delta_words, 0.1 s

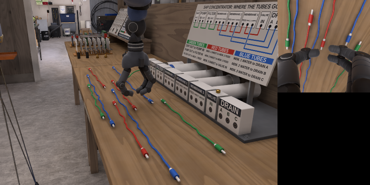R -13 325 929, 0 100 1, 85 0 52, 22, tips 0 -23 159, 15 22 160, -15 22 160. Base. Camera 391, 0 32 95, 100 0 0

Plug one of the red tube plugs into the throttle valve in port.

R left 1 down 5 away 1 tipnear 1 open 1t500500500i500500500m500500500 B500500500
